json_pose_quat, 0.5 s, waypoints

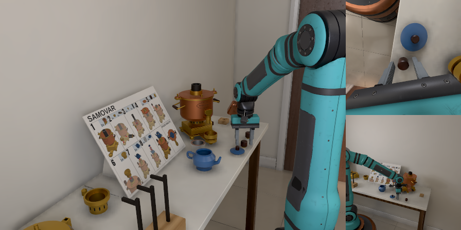R 423 -329 23, -1 0 -100, 79 62 0, 47. Camera -110 721 564, 63 -70 -33, -76 -65 -4
{"arm": {"position": [0.423, -0.329, 0.023], "rotation": [0.003, -0.438, -0.899, 0.000], "gripper": 0.047}}

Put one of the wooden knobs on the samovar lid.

{"arm": {"position": [0.422, -0.329, 0.021], "rotation": [-0.001, -0.438, -0.899, 0.001], "gripper": 0.023}}
